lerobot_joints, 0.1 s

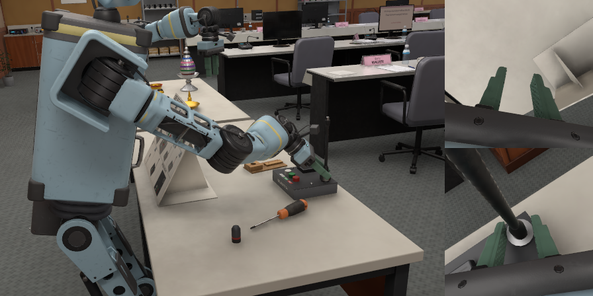R joints 67 3 -65 59 2 -74 79, 659 -84 67, 67 -28 -69, -39 -92 -1, 33. L joints 118 70 -89 106 -82 102 166, 421 402 332, 1 0 -100, -76 -65 -1, 34. Torso joints 492. Base. Camera 28 -1245 608, 23 92 -33, 96 -26 -4
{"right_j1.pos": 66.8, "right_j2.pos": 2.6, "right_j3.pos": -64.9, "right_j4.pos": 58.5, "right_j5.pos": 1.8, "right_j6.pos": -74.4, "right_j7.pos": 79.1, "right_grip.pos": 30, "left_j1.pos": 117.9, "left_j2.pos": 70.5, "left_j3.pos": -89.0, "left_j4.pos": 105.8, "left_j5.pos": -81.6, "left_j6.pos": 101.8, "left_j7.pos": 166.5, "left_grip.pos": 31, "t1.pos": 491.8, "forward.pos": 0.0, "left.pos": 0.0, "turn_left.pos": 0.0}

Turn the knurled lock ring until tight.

{"right_j1.pos": 69.8, "right_j2.pos": -7.1, "right_j3.pos": -62.1, "right_j4.pos": 42.6, "right_j5.pos": -1.9, "right_j6.pos": -78.9, "right_j7.pos": 89.0, "right_grip.pos": 1, "left_j1.pos": 117.9, "left_j2.pos": 70.4, "left_j3.pos": -89.0, "left_j4.pos": 105.5, "left_j5.pos": -81.6, "left_j6.pos": 101.8, "left_j7.pos": 166.4, "left_grip.pos": 31, "t1.pos": 491.5, "forward.pos": 0.2, "left.pos": 0.1, "turn_left.pos": 0.0}
